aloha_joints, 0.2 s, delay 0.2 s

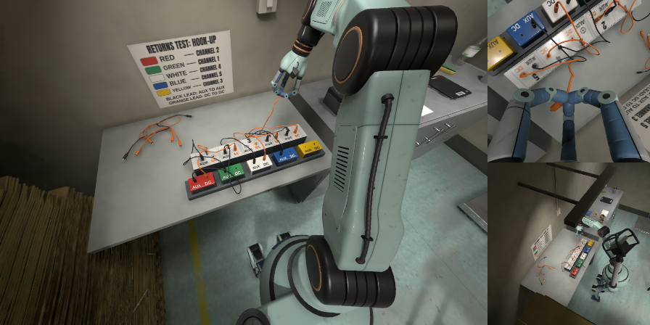R joints 20 29 67 19 84 -52, 533 -122 1103, -3 30 -95, 88 45 12, 0, tips 0 -9 133, 3 3 134, -7 4 133. Torso joints 268. Base. Camera 39 189 1503, 51 -17 -85, -31 -95 0
[0.356, 0.511, 1.167, 0.326, 1.468, -0.905, 0.00, 0.000, -0.009, 0.133, 0.003, 0.003, 0.134, -0.007, 0.004, 0.133, 0.268, 0.000, 0.000, 0.000]

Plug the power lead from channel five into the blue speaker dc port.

[0.500, 0.410, 1.427, 0.591, 1.411, -1.000, 0.07, 0.000, 0.005, 0.121, -0.017, -0.010, 0.113, 0.012, -0.007, 0.114, 0.268, 0.000, 0.000, 0.000]
